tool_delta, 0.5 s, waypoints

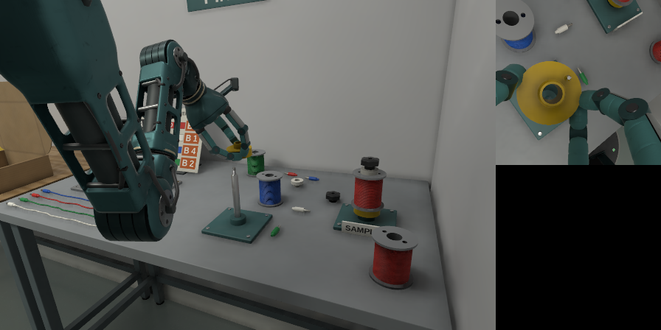R -30 187 658, 53 85 5, 8 0 -100, 37, tips 0 -64 152, 7 4 151, -7 4 151. Base. Camera 377, -2 31 95, 100 6 0

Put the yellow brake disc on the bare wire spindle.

R475511492497499505485t500512501i494496496m506496497 B500500500
